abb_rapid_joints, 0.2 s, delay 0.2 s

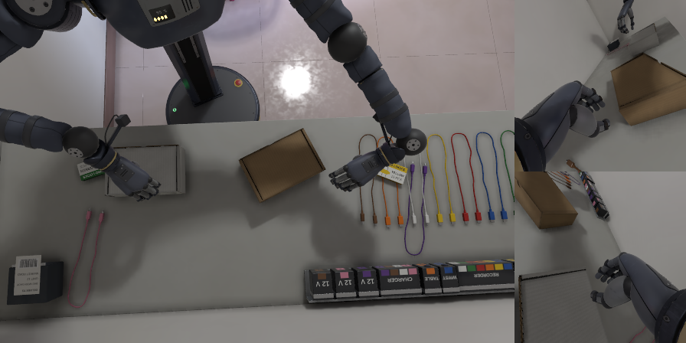R joints 56 83 -87 134 32 -40 50, 407 -262 947, 8 1 -100, 90 42 8, 26, tips 15 26 125, 21 67 125, 4 68 126, -12 68 122, -28 70 109. L joints 56 28 -34 27 -78 90 84, 614 267 908, -4 -38 -92, -17 91 -37, 25, tips 15 -26 124, 21 -67 126, 4 -67 125, -12 -67 122, -28 -69 109. Torso joints 772. Base. Camera 614 -19 1778, -12 7 -99, 41 91 1
T_ROB_R: MoveAbsJ [56.4,82.8,-87.0,134.1,31.7,-39.9,49.5], vmax, fine, tool0;
T_ROB_R: g_MoveTo 25.9;
T_ROB_R: Set_thumb [14.6,26.4,124.7];
T_ROB_R: Set_index [21.2,66.9,125.4];
T_ROB_R: Set_middle [4.4,67.7,125.7];
T_ROB_R: Set_ring [-12.2,68.2,121.7];
T_ROB_R: Set_little [-28.0,70.2,109.3];
T_ROB_L: MoveAbsJ [56.0,27.7,-33.9,27.5,-77.7,89.9,84.3], vmax, fine, tool0;
T_ROB_L: g_MoveTo 25.5;
T_ROB_L: Set_thumb [15.2,-26.4,124.4];
T_ROB_L: Set_index [20.8,-67.0,125.6];
T_ROB_L: Set_middle [4.1,-66.8,125.2];
T_ROB_L: Set_ring [-12.4,-67.1,121.9];
T_ROB_L: Set_little [-27.5,-69.2,109.2];
Set_torso [771.9];
Set_base [0.0,0.0,0.0];

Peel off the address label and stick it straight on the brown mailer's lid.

T_ROB_R: MoveAbsJ [53.0,97.3,-91.5,128.4,9.7,-21.1,66.3], vmax, fine, tool0;
T_ROB_R: g_MoveTo 25.6;
T_ROB_R: Set_thumb [14.8,26.6,124.9];
T_ROB_R: Set_index [21.2,67.1,125.4];
T_ROB_R: Set_middle [4.4,67.8,125.8];
T_ROB_R: Set_ring [-12.3,67.5,121.7];
T_ROB_R: Set_little [-28.0,70.0,109.2];
T_ROB_L: MoveAbsJ [48.8,34.7,-33.8,48.1,-78.7,84.6,96.2], vmax, fine, tool0;
T_ROB_L: g_MoveTo 21.4;
T_ROB_L: Set_thumb [15.2,-28.4,124.4];
T_ROB_L: Set_index [20.8,-65.0,125.6];
T_ROB_L: Set_middle [4.1,-64.8,125.2];
T_ROB_L: Set_ring [-12.5,-65.4,121.9];
T_ROB_L: Set_little [-27.5,-67.5,109.2];
Set_base [0.1,0.0,0.0];
